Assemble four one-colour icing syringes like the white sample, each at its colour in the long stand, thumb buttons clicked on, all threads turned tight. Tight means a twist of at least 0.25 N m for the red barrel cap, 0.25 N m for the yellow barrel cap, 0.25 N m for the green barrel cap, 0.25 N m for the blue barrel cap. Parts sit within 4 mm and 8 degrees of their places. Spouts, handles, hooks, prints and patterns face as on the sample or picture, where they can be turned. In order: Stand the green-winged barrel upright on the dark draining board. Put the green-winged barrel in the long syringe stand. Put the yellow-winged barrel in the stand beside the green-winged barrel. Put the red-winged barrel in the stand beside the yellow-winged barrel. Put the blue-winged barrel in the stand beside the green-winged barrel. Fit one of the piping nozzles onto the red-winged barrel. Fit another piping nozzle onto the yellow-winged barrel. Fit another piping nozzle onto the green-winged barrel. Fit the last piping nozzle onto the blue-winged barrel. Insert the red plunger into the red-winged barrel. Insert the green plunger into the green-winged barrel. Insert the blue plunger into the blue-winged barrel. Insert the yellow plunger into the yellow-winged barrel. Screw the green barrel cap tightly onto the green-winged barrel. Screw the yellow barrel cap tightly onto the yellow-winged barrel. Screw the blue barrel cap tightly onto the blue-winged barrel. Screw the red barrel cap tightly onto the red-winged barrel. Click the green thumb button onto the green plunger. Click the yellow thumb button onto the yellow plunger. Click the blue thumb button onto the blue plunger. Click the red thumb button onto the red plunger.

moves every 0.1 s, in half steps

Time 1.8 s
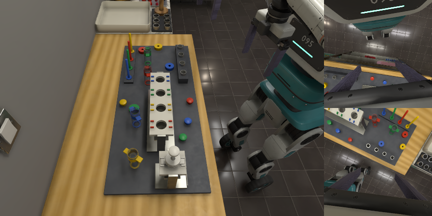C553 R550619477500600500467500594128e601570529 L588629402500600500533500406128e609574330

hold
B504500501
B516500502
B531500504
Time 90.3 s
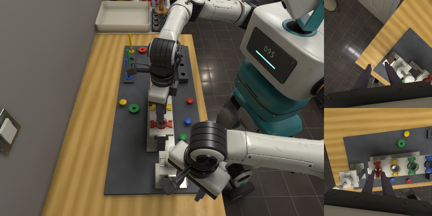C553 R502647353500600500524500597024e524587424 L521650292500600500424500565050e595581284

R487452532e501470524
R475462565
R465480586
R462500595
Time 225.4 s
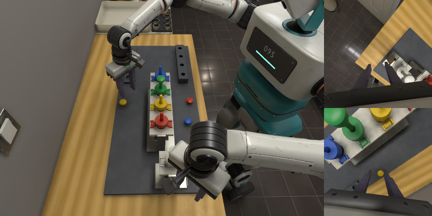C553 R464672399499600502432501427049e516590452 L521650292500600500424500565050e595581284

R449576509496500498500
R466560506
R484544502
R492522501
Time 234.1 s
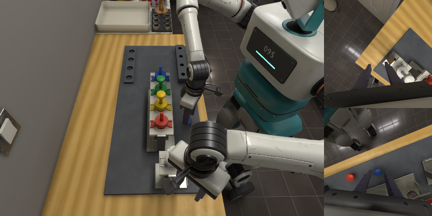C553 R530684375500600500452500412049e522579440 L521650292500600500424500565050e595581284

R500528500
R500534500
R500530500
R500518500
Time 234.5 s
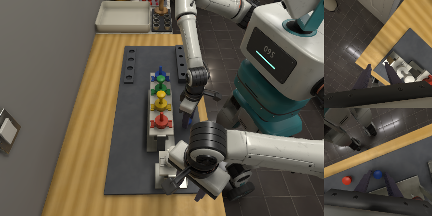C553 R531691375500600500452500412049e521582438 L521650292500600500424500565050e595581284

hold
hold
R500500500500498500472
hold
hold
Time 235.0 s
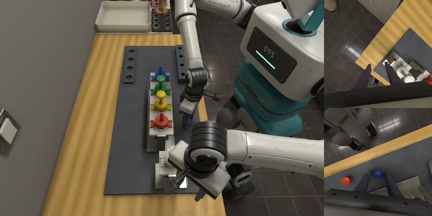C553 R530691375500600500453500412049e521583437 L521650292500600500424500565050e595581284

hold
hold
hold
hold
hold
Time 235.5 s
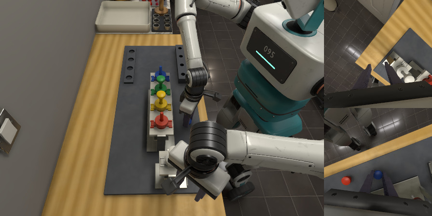C553 R530691375500600500453500412031e521583437 L521650292500600500424500565050e595581284

R500478500
R498450502
R491424511
R482408522
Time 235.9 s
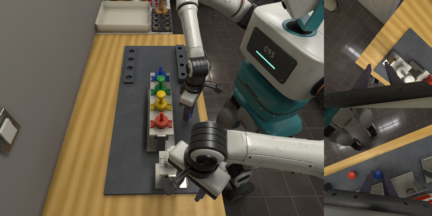C553 R529679377499600500453500412031e522578442 L521650292500600500424500565050e595581284

R473400531
R468400538
R466402540
R466404540
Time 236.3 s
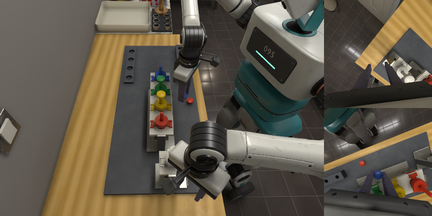C553 R522657385500600500453500412031e525570456 L521650292500600500424500565050e595581284

R464406540
R462410544
R453424553e517484550
R443444564e514494553
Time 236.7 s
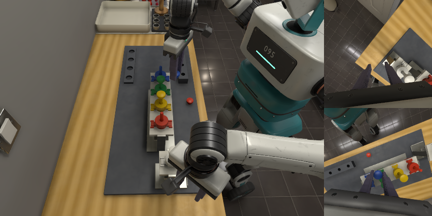C553 R513638396500600500453500412031e529566468 L521650292500600500424500565050e595581284

R436474575e506510556
R436500575
R450516558
R471524533
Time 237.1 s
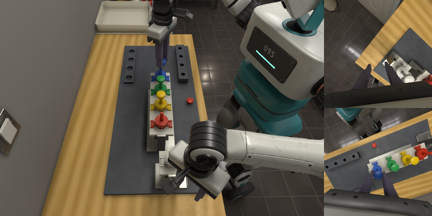C553 R501639410500600500453500412031e529570479 L521650292500600500424500565050e595581284

R487516513
R496506502
hold
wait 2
R500508500
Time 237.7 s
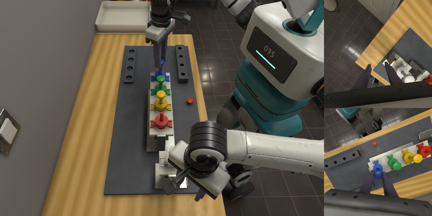C553 R500640411500600500453500412031e529571480 L521650292500600500424500565050e595581284

R502514502
R502518502
R500518500
R500522500
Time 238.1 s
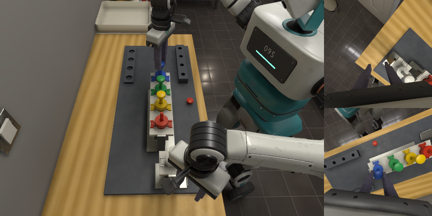C553 R500644411500600500453500412031e528572480 L521650292500600500424500565050e595581284

R500526500
R500532500
R498542500
R498544502
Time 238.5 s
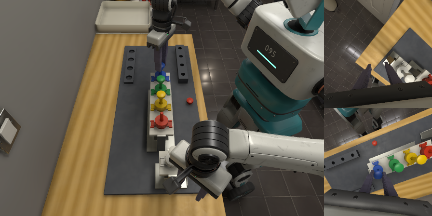C553 R500644411499600500453500412031e528572480 L522649292500600500424500565050e595581284

R498542502
R498524502
R498506502
R498502502
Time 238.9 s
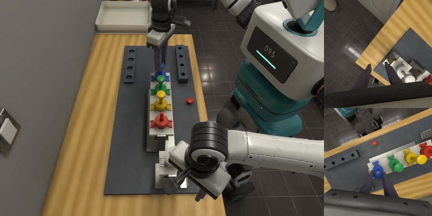C553 R500644411500600500453500412031e528573480 L521650292500600500424500565050e595581284

R498500500500500500514
hold
R500500500
hold
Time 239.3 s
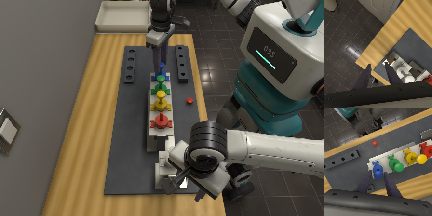C553 R500644411500600500453500412045e528573480 L521650292500600500424500565050e595581284

R500498500
hold
hold
hold
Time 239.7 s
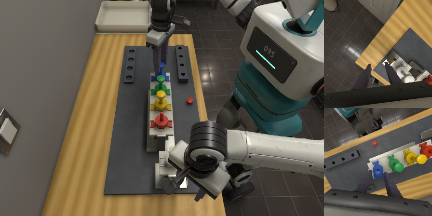C553 R500644411500600500453500412045e528573481 L521650292500600500424500565050e595581284

R502478500
R510460499500500500504
R541468492e516478502
R571494484e517478504
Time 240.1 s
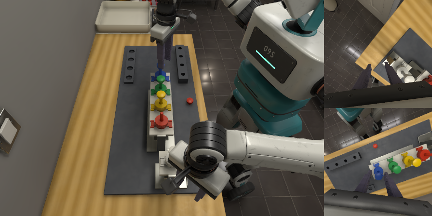C553 R506638410500600500453500412049e530570481 L521650292500600500424500565050e595581284

R575536484e506494503
R565572487e494508501
R557592490e487516493
R555594490e484514486
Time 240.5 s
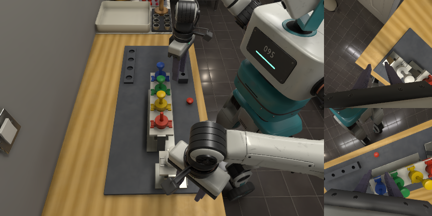C553 R520654407499600501453500412049e529570480 L521650292500600500424500565050e595581284

R553592490
R551592491
R549594491
R545588491
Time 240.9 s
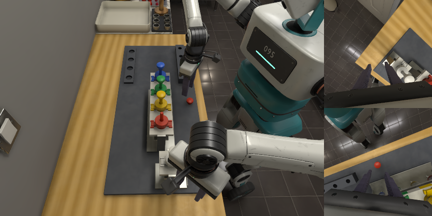C553 R531675405500600501453501412049e525574473 L521650292500600500424500565050e595581284

R531570493
R518550496
R506526499
R502508500
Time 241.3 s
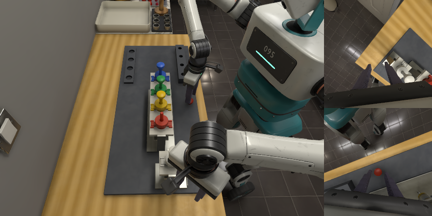C553 R535684404500600500453500412049e521578467 L521650292500600500424500565050e595581284

hold
hold
hold
R500514500
R500528500
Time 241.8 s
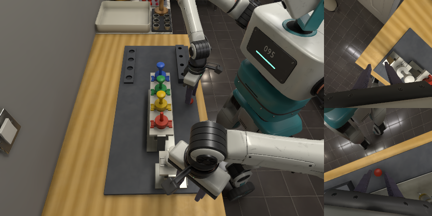C553 R535686404500600500453500412049e521579467 L521650292500600500424500565050e595581284

R500534500
R500530500e484534504
R500518500
hold
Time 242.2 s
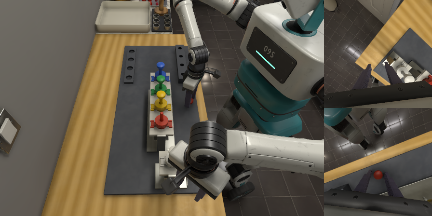C553 R535691404500600500453500412049e518584466 L521650292500600500424500565050e595581284

hold
R500500500500500500472
hold
hold
hold
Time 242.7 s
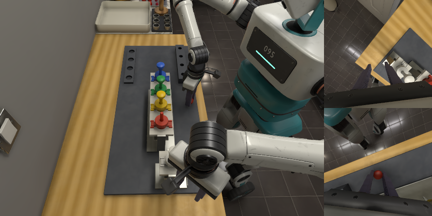C553 R535691404500600500453500412031e518584466 L521650292500600500424500565050e595581284

hold
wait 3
R500478500
R498452496
R490428483
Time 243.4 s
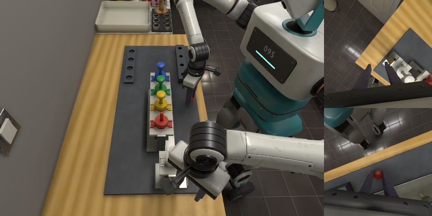C553 R535686404500600500453500412031e520582468 L521650292500600500424500565050e595581284

R479414468
R469410453
R466414445
R464416442
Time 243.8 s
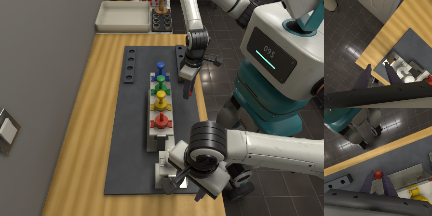C553 R529667395500600500453500412031e522575465 L521650292500600500424500565050e595581284

R462418442
R462418442
R462418444e513474454
R462418442
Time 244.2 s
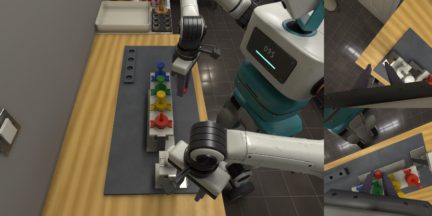C553 R520648382501600501453501412031e524570456 L521650292500600500424500565050e595581284

R459422438
R454442428
R447464419
R443490414498502502500
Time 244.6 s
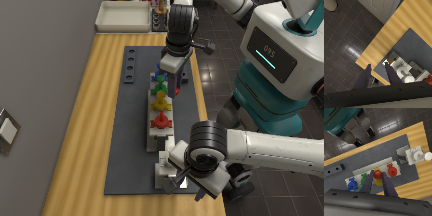C553 R511635367501600501453501412031e527570439 L521650292500600500424500565050e595581284

R443512416
R457526440
R474530467
R487520487
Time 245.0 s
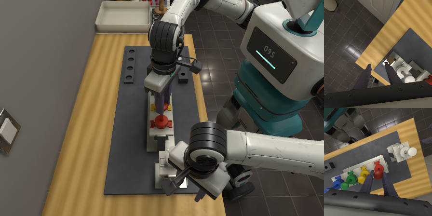C553 R502639353500600500453501412031e529577423 L521650292500600500424500565050e595581284

R493508495
hold
R500502500
hold
